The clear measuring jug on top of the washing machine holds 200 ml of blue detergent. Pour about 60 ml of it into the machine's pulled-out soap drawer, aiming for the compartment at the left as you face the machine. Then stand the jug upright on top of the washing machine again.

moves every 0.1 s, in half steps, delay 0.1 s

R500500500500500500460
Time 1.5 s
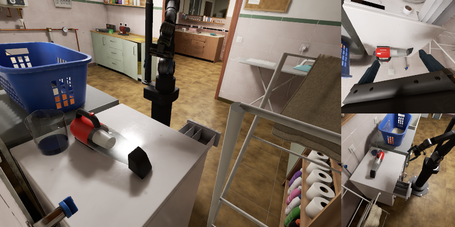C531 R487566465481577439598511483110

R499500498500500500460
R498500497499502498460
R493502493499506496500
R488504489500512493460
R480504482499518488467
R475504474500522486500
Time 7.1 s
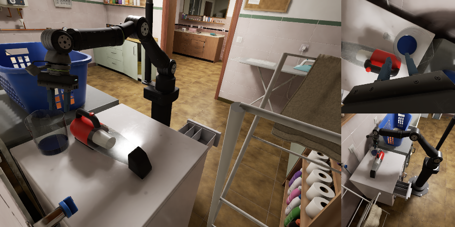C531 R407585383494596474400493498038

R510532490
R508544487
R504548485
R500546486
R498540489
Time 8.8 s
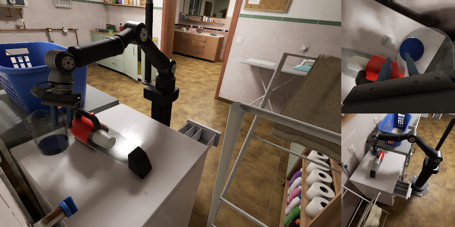C531 R409600379494596474400493498029

hold
hold
hold
R500498500
R500494500
R500486500
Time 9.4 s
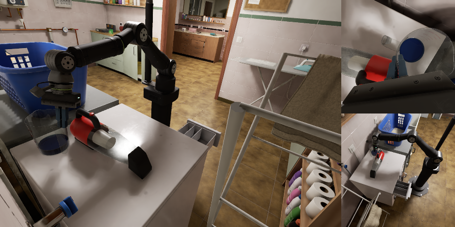C531 R409600379494596474400493498005

R500472500
R500464500
R500460500
R500466500
R499476498
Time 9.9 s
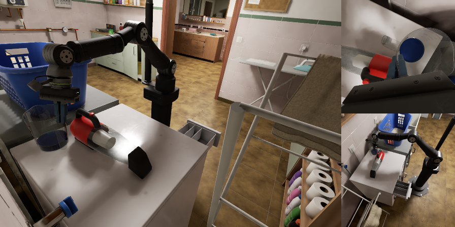C531 R409594379494596474400494498005

hold
hold
R500496500
R500494500
R500488500499500503500
R498478501
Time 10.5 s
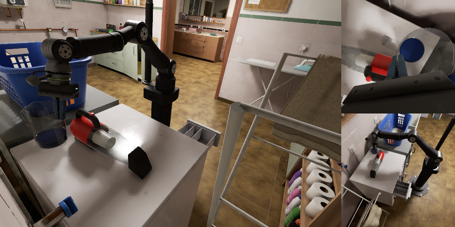C531 R409591378494596474400493498005

R501464502
R501448502498500501500
R504434502497500502500
R504420502
R511412505499498503500
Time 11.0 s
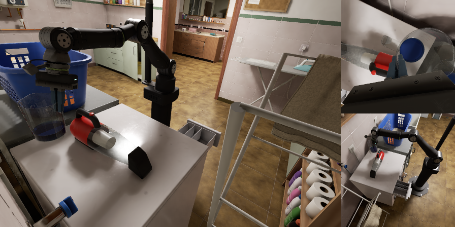C531 R409581379494596473400493498005

R523412509499494503500
R538416513499492503500
R553432517500490500500
R566446523502488499500
R578462529503486501500
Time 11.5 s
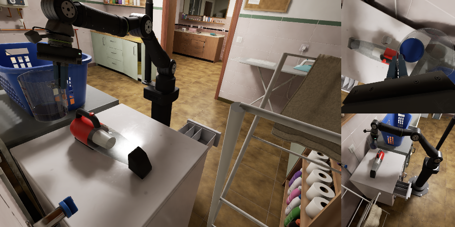C531 R417561382494596473401492493005

R590474533503484501500
R597484536501484502500
R599490539501484502500
R602494539501482502500
R601500538500482500500
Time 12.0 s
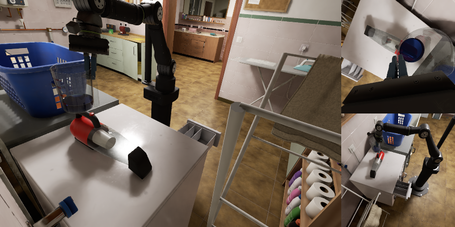C531 R440555390498596474402493480005

R599506539500482500500
R596510538500482500500
R599516539500482500500
R595520537500484500500
R599526539499482498500
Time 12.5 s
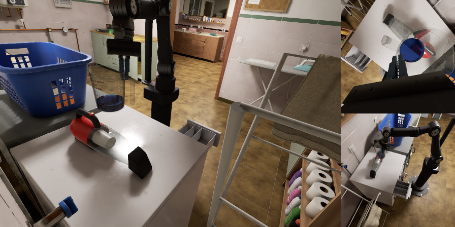C531 R465557400503596474407494464005

R595526537499482496500
R596526538499484491500
R596524538498484487500
R600524541498482482500
R597520540499482477500
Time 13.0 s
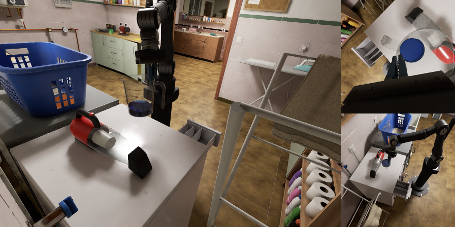C531 R491565409514595474413499450005

R596520538498482472500
R595520537499482470500
R598522537499480470500
R595522537501482470500
R596524538503482469500
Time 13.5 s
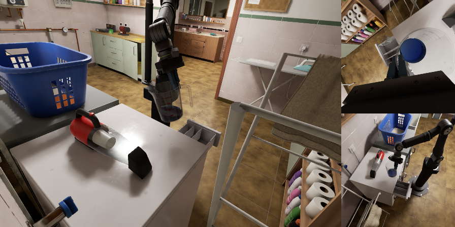C531 R517571419541588477425519436005

R592528536503482469500
R595530537505480468500
R594532535505480468500
R592536532507482468500
R591538530507482468500
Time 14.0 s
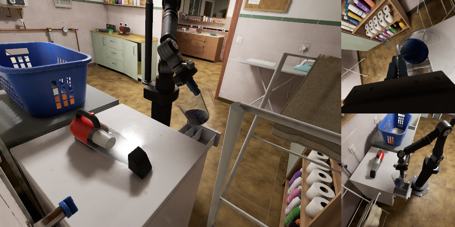C531 R541579429567573489445540426005

R588540530509482470500
R582536529507484471500
R576536526509486474500
R561530519507486478500
R548524513505490482500
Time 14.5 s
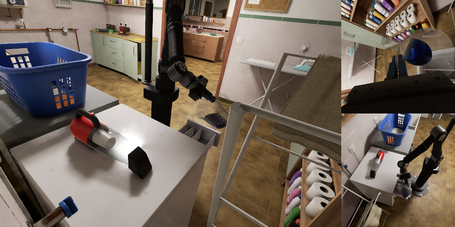C531 R564589437584553505469556423005

R534516508504492488500
R521508505503496493500
R511504502501498494500
hold
R500500500501500497500
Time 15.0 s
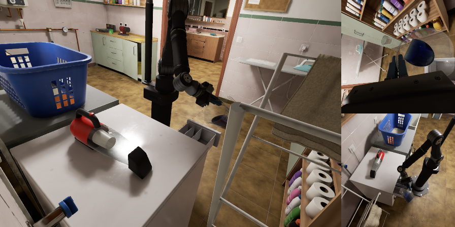C531 R572593439588545512479561424005

hold
R499500498501500497500
hold
hold
R501500497501500494500
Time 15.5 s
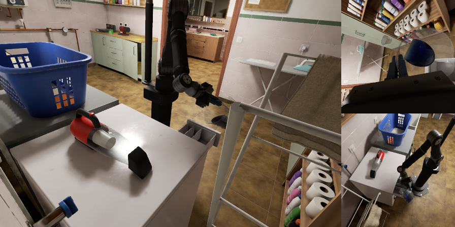C531 R572593439589544512480562424005

R499504496503500491500
R495508493505500487500
R489510495507500486500
R487512495508500483500
R487512495506500484500
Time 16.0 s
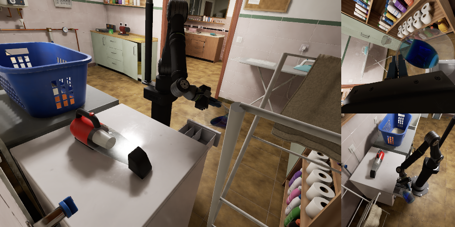C531 R571595438592536514485566427005

R489510495504500485500
R491506497504500488500
R492504496505502489500
R493500497504500492500
R496498498503500493500
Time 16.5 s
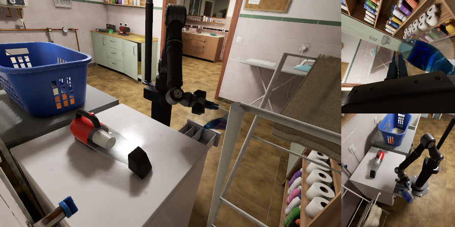C531 R569598437596525515492571430005

R497496499501500494500
hold
hold
hold
hold
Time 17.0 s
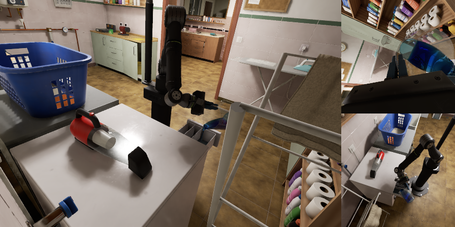C531 R568597436596522515494572431005

hold
hold
hold
hold
hold
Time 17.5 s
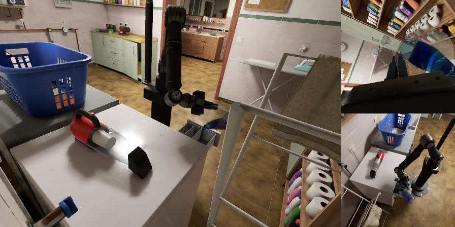C531 R568597437596522515494572431005

hold
hold
hold
hold
hold
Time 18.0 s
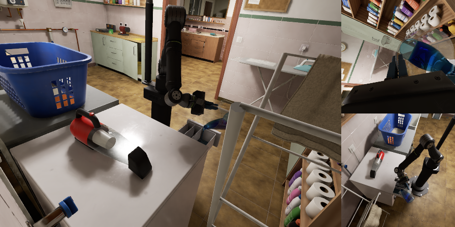C531 R568597437596522515494572431005

hold
hold
hold
hold
hold
